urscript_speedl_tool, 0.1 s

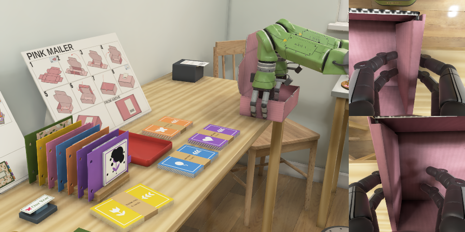R 396 479 1556, 1 100 3, -46 3 -89, 65, tips 19 -38 146, 18 43 147, -18 35 147, -18 -38 146. L 309 480 1375, -1 100 -2, -46 -2 -89, 24, tips 18 17 145, 18 -23 145, -18 -24 145, -18 16 144. Base. Camera 1278, 1 34 94, 100 -2 0

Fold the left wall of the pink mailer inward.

speedl(in_tool([0.000, 0.000, 0.000, 0.00, 0.00, 0.00]), a=5) # right
rq_move(155) # right
set_thumb([0.000, 0.000, 0.000]) # right
set_index([0.000, -0.017, -0.002]) # right
set_middle([0.000, 0.013, 0.007]) # right
set_ring([0.000, 0.000, 0.000]) # right
speedl(in_tool([0.001, 0.005, 0.002, 0.00, 0.00, 0.00]), a=5) # left
rq_move(203) # left
set_thumb([0.000, 0.017, 0.003]) # left
set_index([0.000, -0.017, 0.000]) # left
set_middle([0.000, -0.017, 0.001]) # left
set_ring([0.000, 0.017, 0.003]) # left
set_base([0.000, 0.000, 0.00])
